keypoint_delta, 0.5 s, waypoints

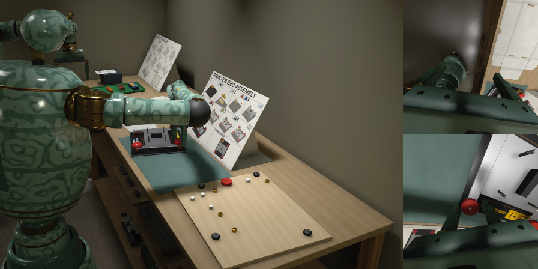R -88 677 1443, 0 100 0, -70 0 71, 49. L -561 481 1671, 0 100 0, 94 0 34, 110. Base. Camera 720, 0 41 91, 100 -1 0

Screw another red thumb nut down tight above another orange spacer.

R500500499516500572482500428 L500500500 B500500500
